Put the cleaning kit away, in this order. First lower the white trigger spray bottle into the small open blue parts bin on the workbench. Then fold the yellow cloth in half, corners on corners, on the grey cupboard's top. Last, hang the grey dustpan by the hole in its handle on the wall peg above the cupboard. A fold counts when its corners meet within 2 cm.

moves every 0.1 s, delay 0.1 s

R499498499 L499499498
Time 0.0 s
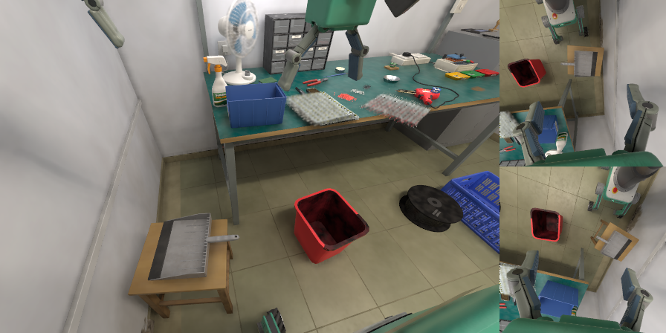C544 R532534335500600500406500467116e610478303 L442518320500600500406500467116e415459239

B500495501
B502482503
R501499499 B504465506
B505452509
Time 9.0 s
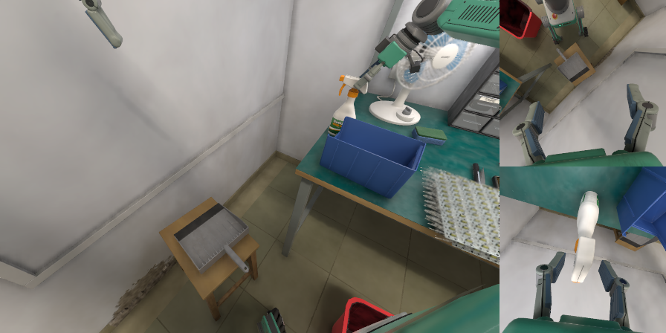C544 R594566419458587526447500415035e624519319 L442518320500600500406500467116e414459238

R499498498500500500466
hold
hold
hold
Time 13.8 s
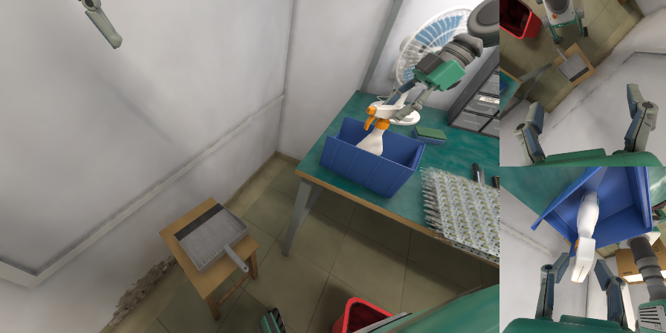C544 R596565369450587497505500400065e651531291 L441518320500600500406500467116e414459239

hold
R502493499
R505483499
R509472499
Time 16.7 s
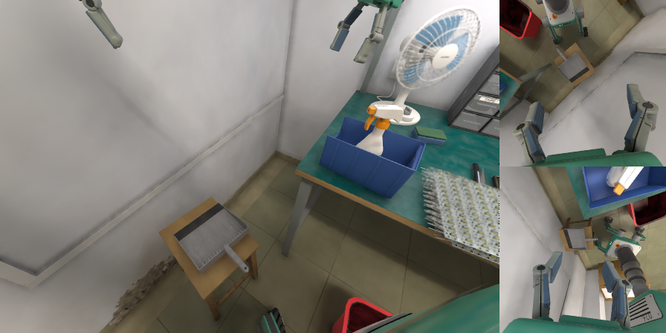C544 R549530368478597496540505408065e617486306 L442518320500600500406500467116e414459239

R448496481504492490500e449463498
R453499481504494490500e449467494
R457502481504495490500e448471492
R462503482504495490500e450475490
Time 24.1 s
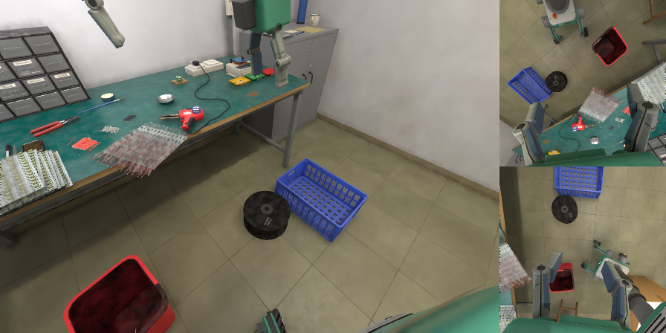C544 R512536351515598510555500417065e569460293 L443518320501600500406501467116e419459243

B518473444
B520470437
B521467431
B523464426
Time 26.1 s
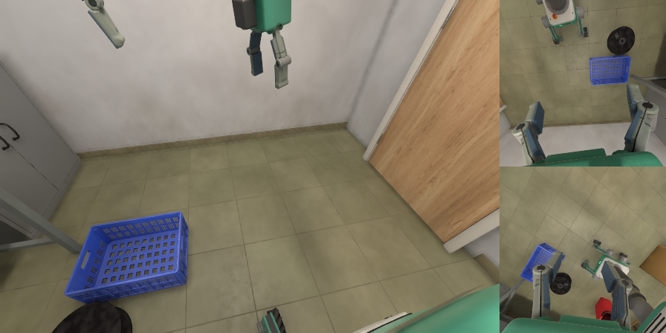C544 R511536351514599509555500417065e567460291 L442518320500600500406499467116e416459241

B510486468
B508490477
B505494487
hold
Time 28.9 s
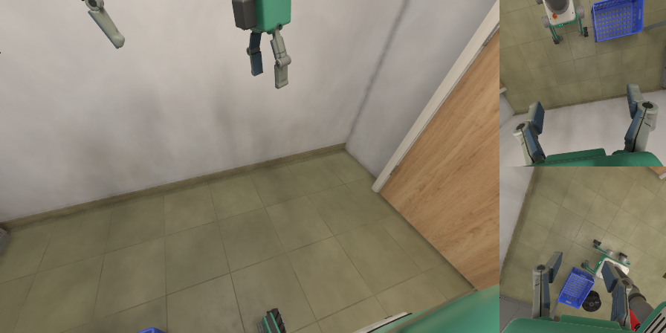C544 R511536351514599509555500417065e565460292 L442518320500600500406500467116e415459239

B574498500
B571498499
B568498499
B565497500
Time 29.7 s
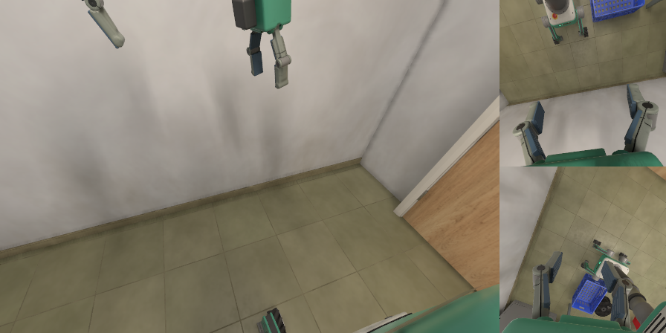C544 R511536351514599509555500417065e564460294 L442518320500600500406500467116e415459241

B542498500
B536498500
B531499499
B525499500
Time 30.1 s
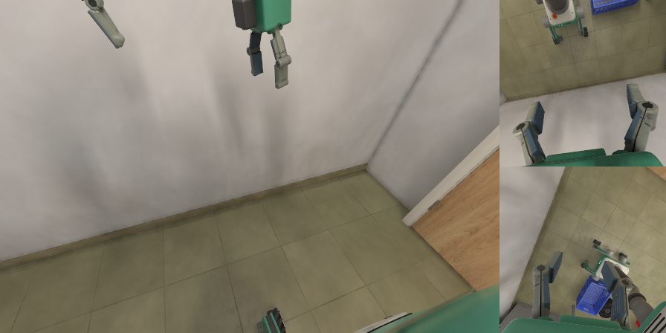C544 R511536351515599509555500417065e565460292 L442518320500600500406500467116e415459240

B519499500
B513500500
B507500500
B503500502
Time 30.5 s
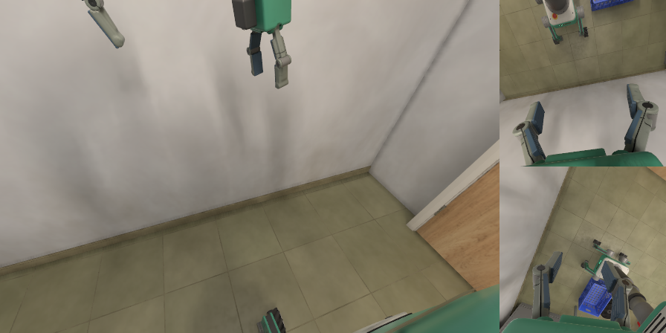C544 R511536351514599509555500417065e565460291 L442518320500600500406500467116e415459239

B503500507
B508500514
B513500521
B517500528
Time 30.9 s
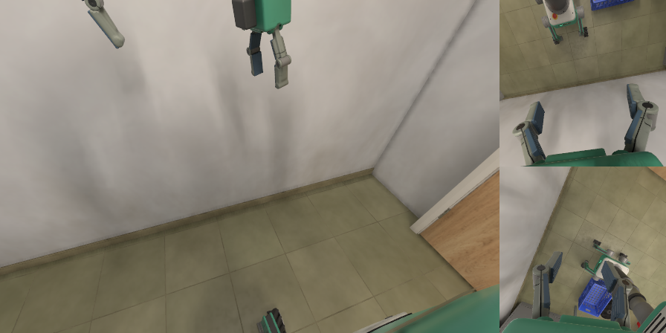C544 R511536351514599510555500417065e564460294 L442518320500600500406500467116e415459240

B521501535
B525501542
B529501549
B532501555
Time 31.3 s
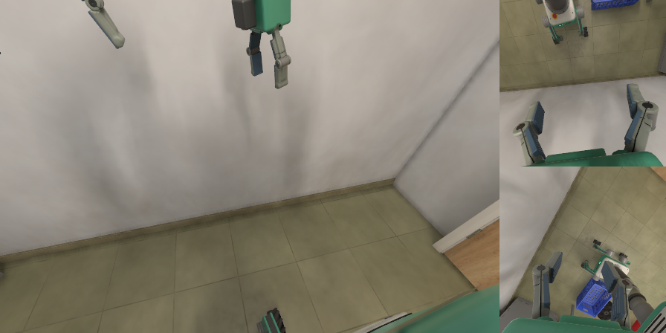C544 R511536351514599509555500417065e563460294 L442518320500600500406500467116e414459239

B536502561
B539502565
B542502570
B544503575
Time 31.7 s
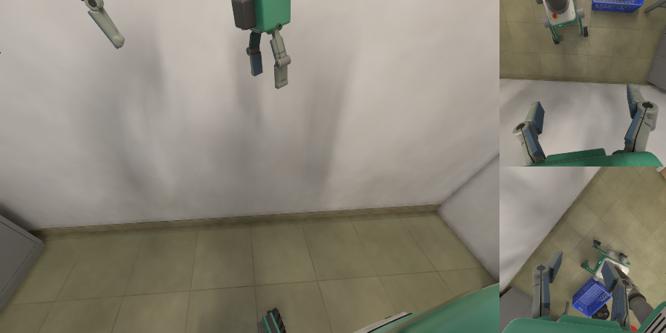C544 R511536351514599509555500417065e562460295 L442518320500600500406500467116e414459239

B547503579
B549503582
B550503584
B552504587
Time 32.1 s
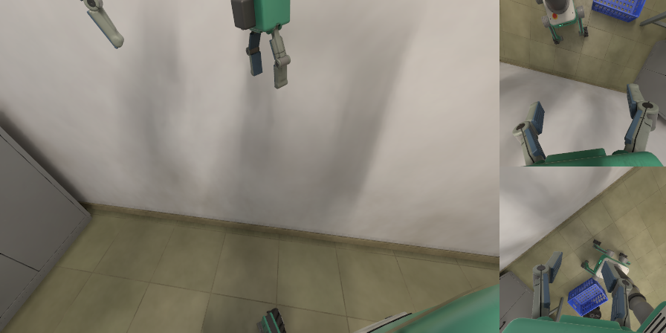C544 R511536351514599509555500417065e564460292 L442518320500600500406500467116e415459239

B553504589
B554505591
B553505590
B553504590
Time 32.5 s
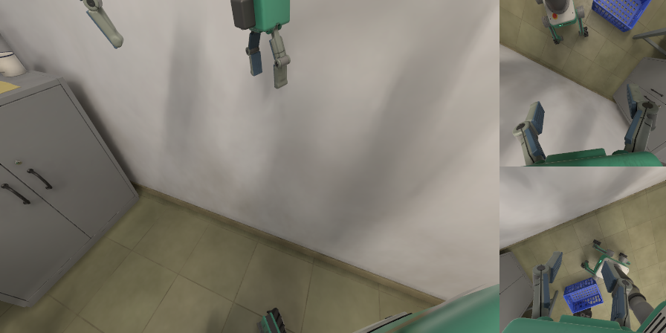C544 R511536351514599509555500417065e560460296 L442518320500600500406500467116e413459238

B552504589
B552504588
B551504586
B549503583
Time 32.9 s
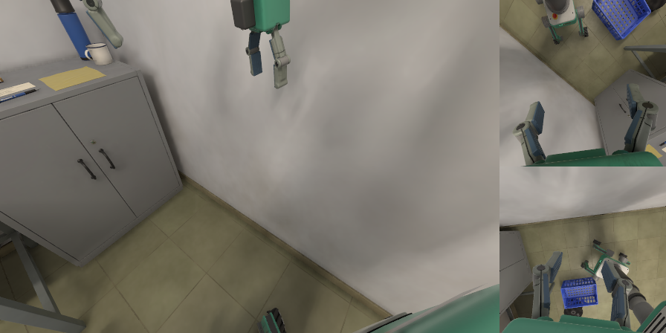C544 R511536351515599509555500417065e561460296 L442518320500600500406500467116e413459238

B547503580
B545503577
B543503573
B540502568
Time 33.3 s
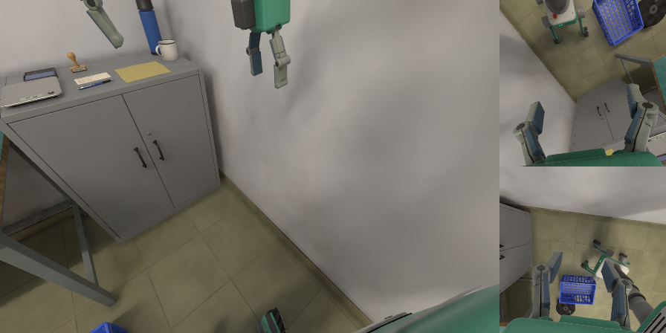C544 R511536351515599509555500417065e562460295 L442518320500600500406500467116e414459238

B538502563
B534501558
B531501552
B527501545
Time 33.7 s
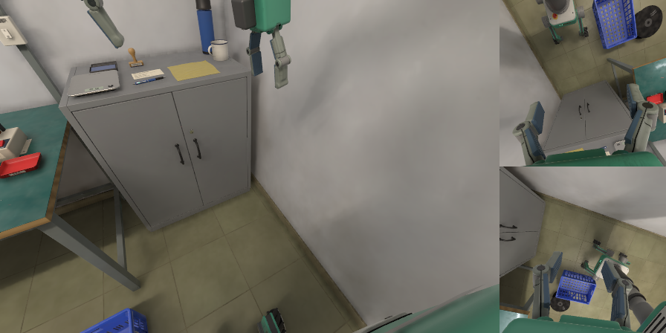C544 R511536351515598509555499417065e563460294 L442518320500600500406500467116e415459238

B523501538
B518501532
B514500525
B511500518
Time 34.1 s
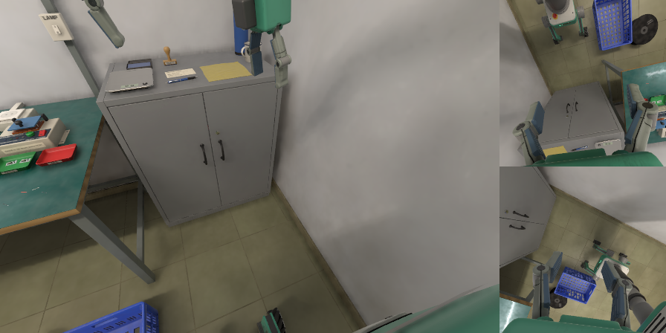C544 R511536351515598509555500417065e565460292 L442518320500600500406500467116e415459238

B506500510
hold
hold
hold
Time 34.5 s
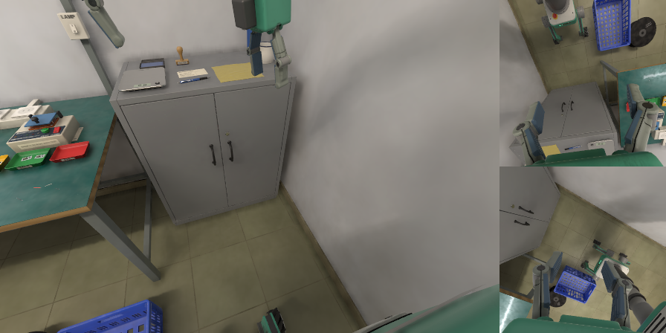C544 R511536351515598509555500417065e565460291 L442518320500600500406500467116e416459239

hold
hold
hold
hold
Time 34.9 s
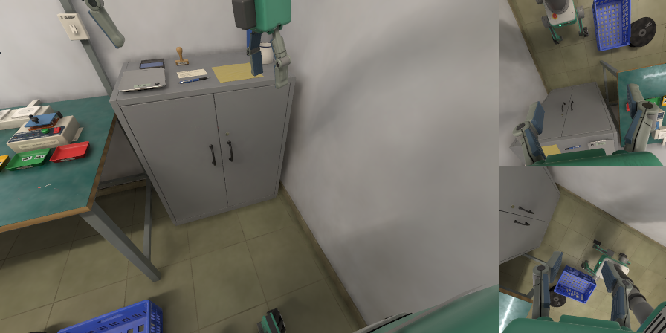C544 R511536351514599509555500417065e565460292 L442518320500600500406500467116e416459239

hold
B503500499
B509501497
B518502495
B526503493
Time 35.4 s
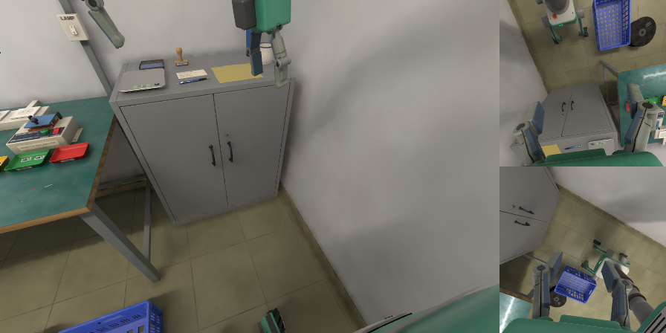C544 R511536351514599510555500417065e564460293 L442518320500600500406500467116e415459241

B534504491
B542505489
B549505487
B555506485
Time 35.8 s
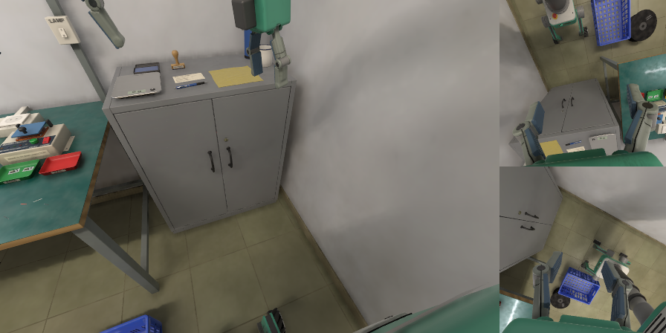C544 R511536351514599509555500417065e565460292 L442518320500600500406500467116e415459240

B560506483
B565507482
B569507481
B573507480
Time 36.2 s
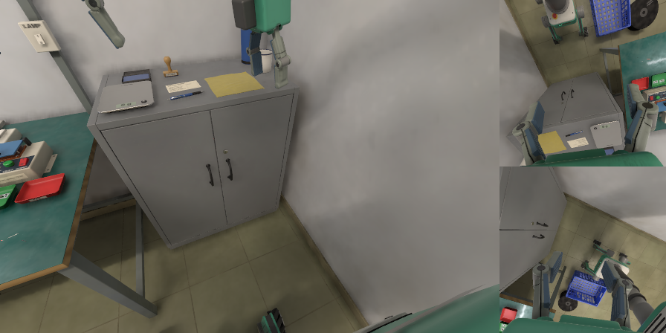C544 R511536351514599509555500417065e564460295 L442518320500600500406500467116e414459243

B574507479
B576507479
B576508479
B575508480
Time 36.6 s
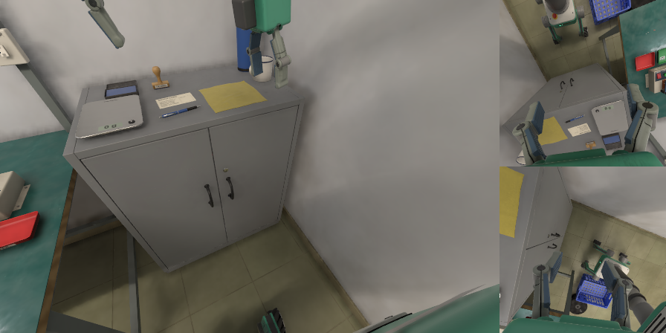C544 R511536351515598509555500417065e564460295 L442518320500600500406500467116e414459243

B574508480
B571507480
B567506481
B562506483
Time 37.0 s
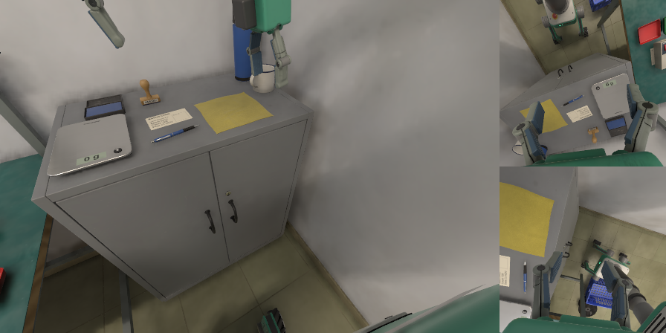C544 R511536351515598509555500417065e565460294 L442518320500600500406500467116e415459242

B558506484
B552506485
B545505487
B538504490
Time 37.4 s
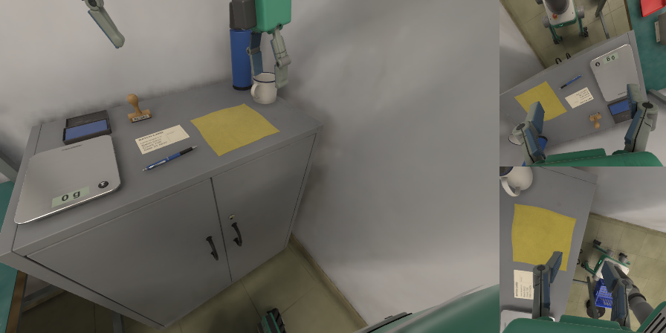C544 R511536351515599509555500417065e565460293 L442518320500600500406500467116e415459241

B531503492
B522503494
B514502496
hold
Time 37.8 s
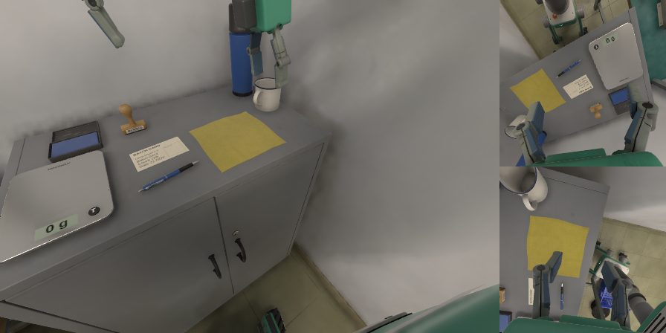C544 R511536351515599509555500417065e565460291 L442518320500600500406500467116e416459239

hold
hold
hold
hold
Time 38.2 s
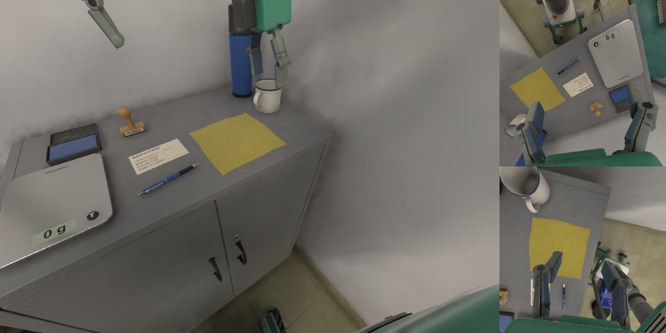C544 R511536351514599509555500417065e565460292 L442518320500600500406500467116e416459239

hold
hold
hold
R500506504500500500495 L503503501501504500495
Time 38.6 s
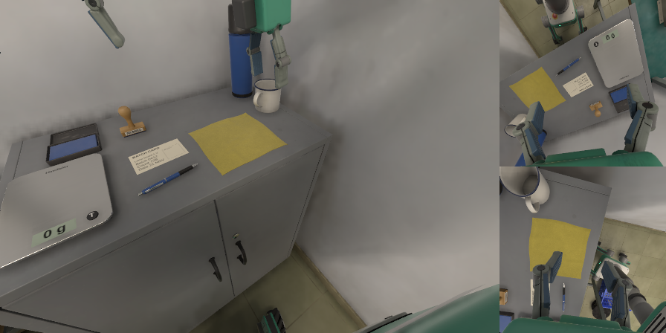C544 R511536351514599509555500417065e565460292 L442518320500600500406500467116e416459239

R500515511500500500487 L507508504501508500487
R500526519 L511514508501512499500
R500533525500499500478 L514517511502515499479
R500538528 L515519512503517499500
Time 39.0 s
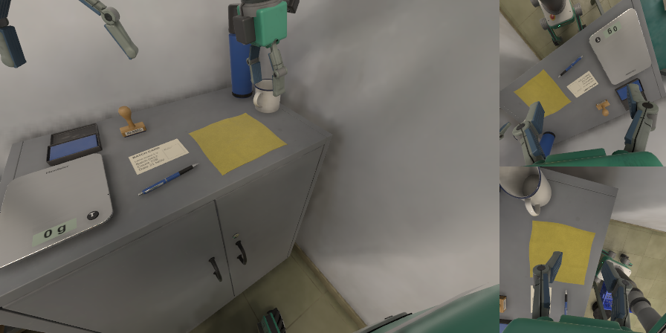C544 R511546358515599509556499417050e562464298 L446524323501600501402501482110e416461243

R499539527501499500486 L516521512503518499478
R500538524 L517521512503518499500
R499535519 L517521512503518499492
R499531513 L517520512503519499500
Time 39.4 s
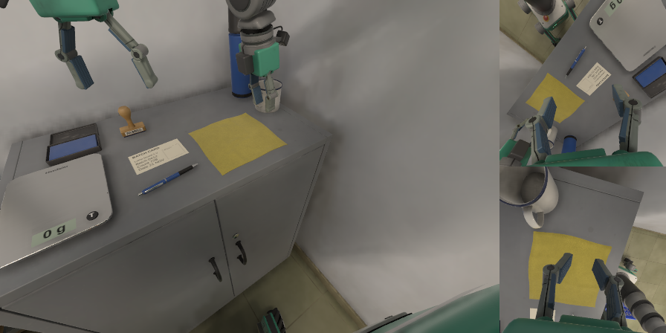C544 R511562368515598509556499417036e558473308 L453533328503600505400502507080e416465249

R499527509 L516520511503519499492
R498525506 L516521511503518499500
R498524504 L516521512503518499492e498518522
R498521503 L516521512503518499500
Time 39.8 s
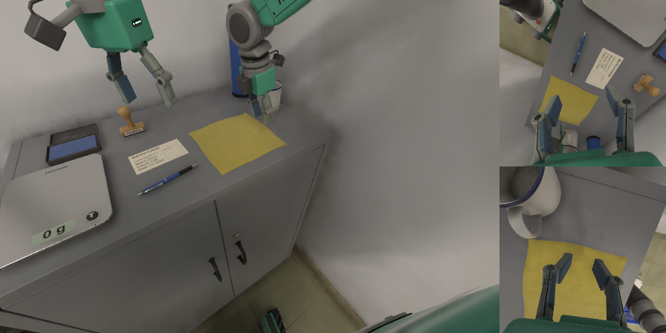C544 R510572372515598510556500417036e555477312 L459541333505600507405503530068e416469255

R499517501 L516520512503518499492
R499509500 L517520512503518499500
L517520512503519499492
L516521512503519498500
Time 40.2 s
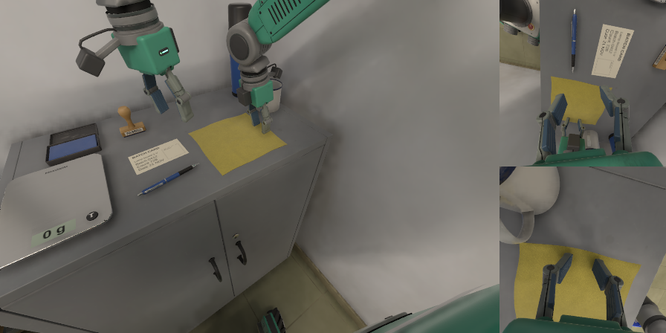C544 R510578372515598510556500417036e553480315 L467551339509599509418502557048e417477264

R500498499500499500500 L516521512503518498492
L515522511503518499500
L515524511503517499496
L512527509502514499500
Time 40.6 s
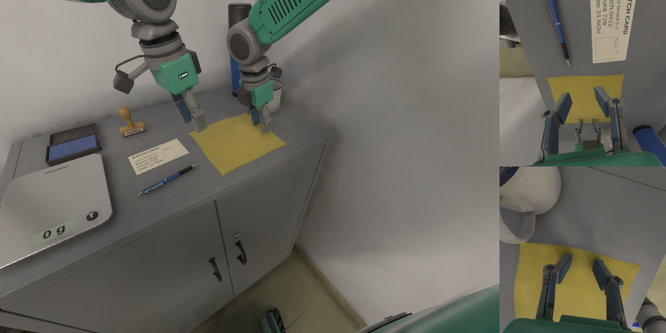C544 R510578372514598510557500418036e553480315 L473561344513599509435501576036e419485271

L507529508502510499500
L502529505501506500500
L500527504501503500500e499519512
L499523502e498517510
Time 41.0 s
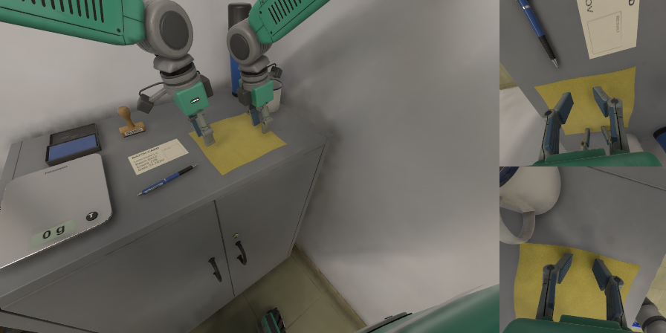C544 R510578372514598510557500418036e553480315 L475573348514599509443500582036e420492277

L498520501
R499499498 L498511500
L499503499
hold
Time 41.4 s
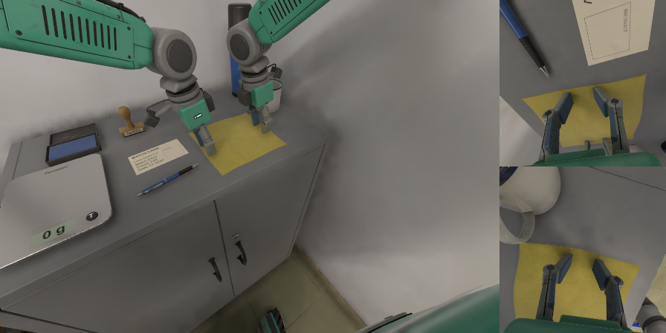C544 R510579372514598510557500418036e553480315 L475579348514599509443500582036e419496278

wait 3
L499497497
hold
L499497498
hold
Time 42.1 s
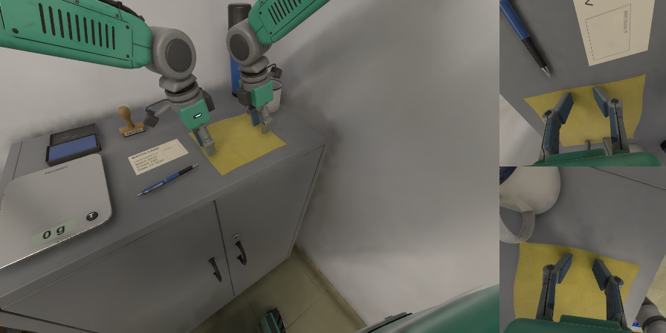C544 R510579372514598510557500418036e553480315 L475578348514599510443500582036e419495278

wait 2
R499499498 L500499498
R498500498 L500501497
L500502498
R499501498 L500502499
L500502499
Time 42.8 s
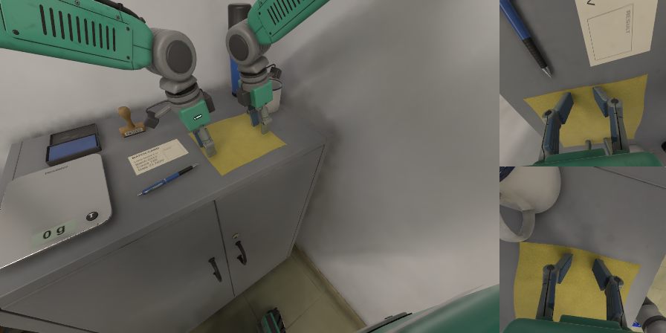C544 R509579372514598510557500418036e552481315 L475579348514599510443500582036e419495278

L500502499
hold
R500502499
hold
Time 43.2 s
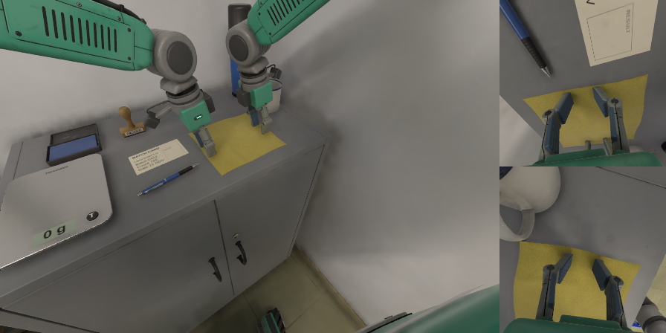C544 R509579372514598510557500418036e552481315 L475579348514599510443500582036e420495279

R500501499500500500490 L500502499500500500490
R500501499500500500490 L500502499500500500490
R500502499500500500490 L500502499500500500490
hold
R500501499
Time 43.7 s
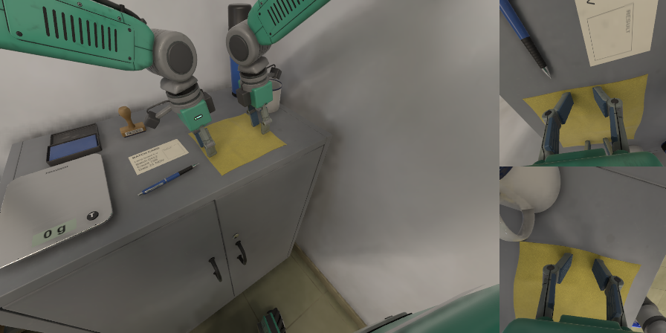C544 R509579372514598510557500418028e553481315 L475579348514599510443500582029e420496279

L499501499500500500490
R500501499500500500496 L499502499500500500497
hold
hold
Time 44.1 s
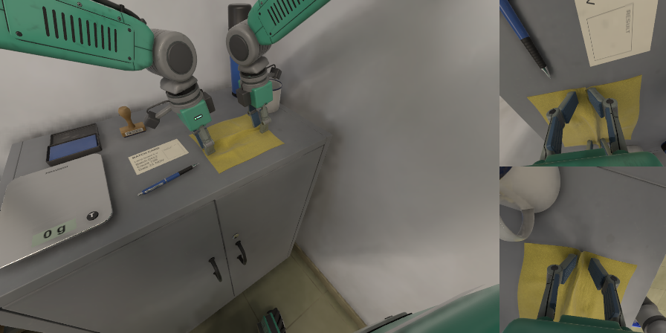C544 R509579372514599510557500418023e553481315 L475579348514599510443500582019e420495279

hold
R500502499
hold
R500501499
hold
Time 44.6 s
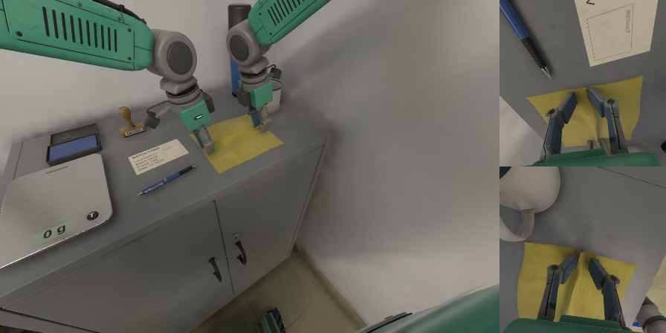C544 R509579372514599510557500418022e553481315 L475579348514599510443500582023e420495279

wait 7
R500502499
hold
R500501499
hold
hold
L500502498
hold
hold
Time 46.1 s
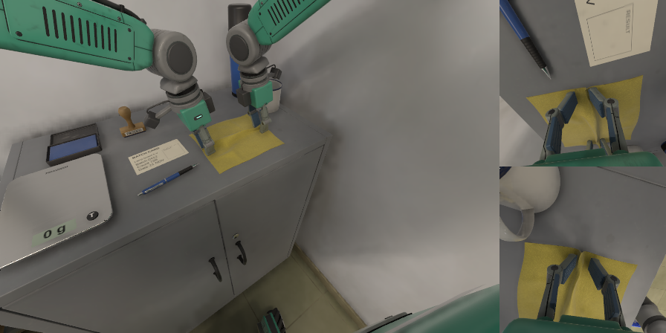C544 R509579372514599510557500418023e553481315 L475579348514599510443500582023e420495279

hold
hold
hold
R500502499
hold
R500501499
hold
hold
hold
hold
hold
hold
R500502499
hold
R500501499
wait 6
R500502499
hold
R500501499
hold
hold
hold
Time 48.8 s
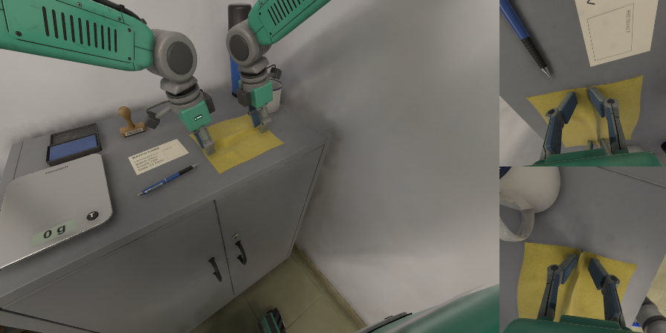C544 R509579372514599510557500418023e553481315 L475579348514599510443500582023e420495279

R500502499500500500493 L500503499500500500492
hold
R500501500 L499502498
R500501500500500499504
R500501499500500499490
R500501499500500500504
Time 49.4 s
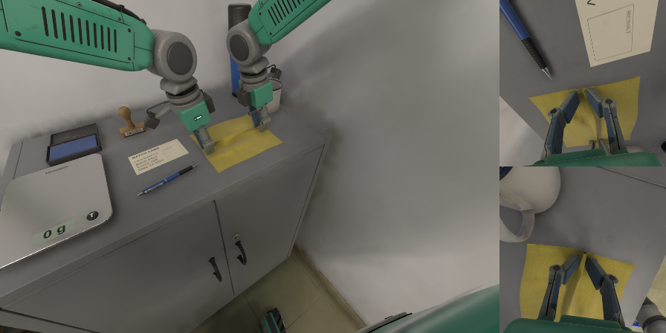C544 R509579372514599510557500418016e553481315 L475579348514599510443500582015e420495279

L500502499
hold
R500501499
hold
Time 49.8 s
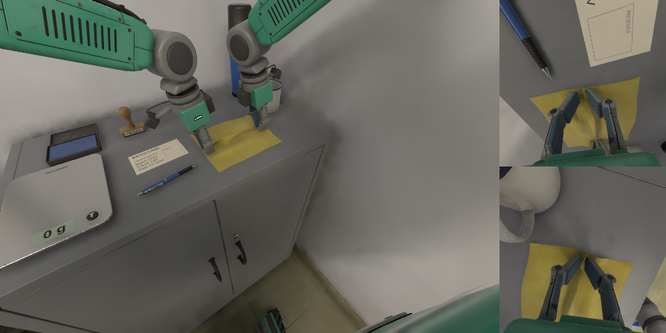C544 R509579373514599510557500418019e553481315 L475579348514599510443500582015e420495279

R500502499500500499497
hold
hold
R500501499500500500508
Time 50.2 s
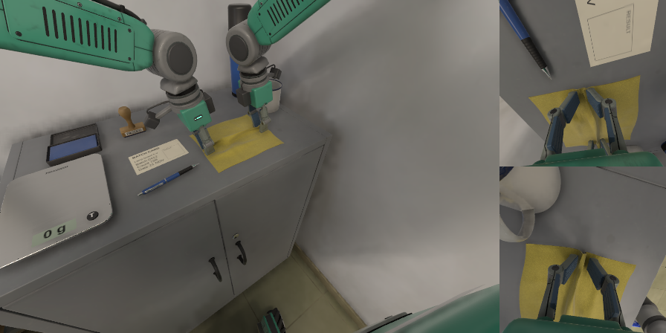C544 R509579373514598510557500418019e552481315 L475579348514599510443500582015e420495279

hold
hold
R500502499
hold
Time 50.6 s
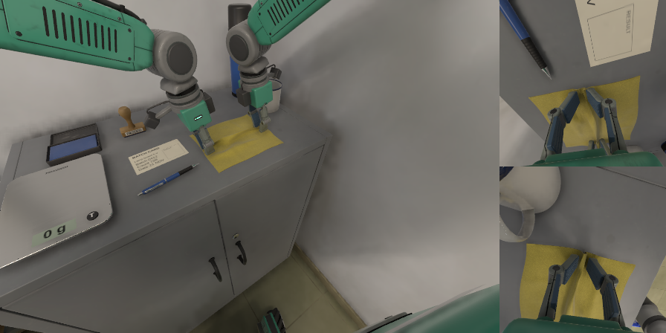C544 R509579373514599510557500418017e553481315 L475579348514599510443500582015e420495279

hold
R500501499
hold
hold
R500502499
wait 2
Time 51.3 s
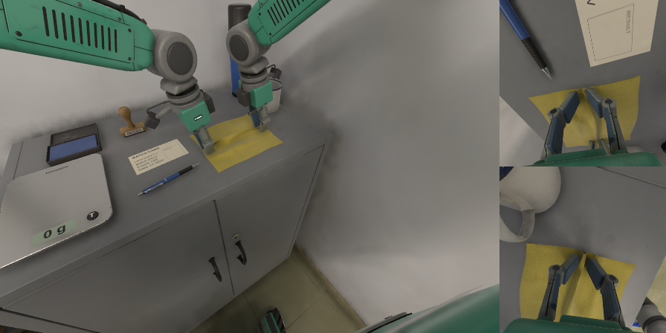C544 R509579373514599510557500418017e553481315 L475579348514599510443500582015e420495279

hold
R500501499
hold
R500502499
hold
hold
R500501499
hold
R500502499
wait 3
R500501499
hold
hold
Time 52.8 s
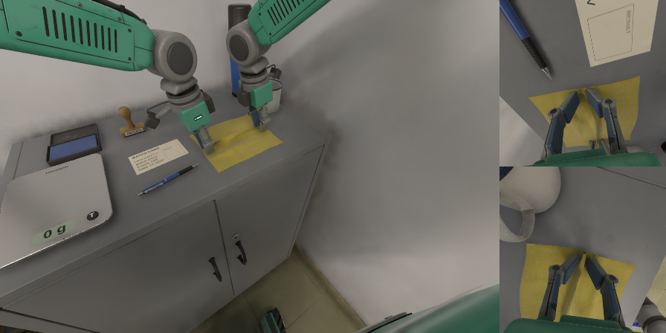C544 R509579373514599510557500418017e553481315 L475579348514599510443500582015e420495279

R500502499
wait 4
R500501499
hold
hold
R500502499
hold
R500502499500500500493 L500502499500500499496
hold
R501501499
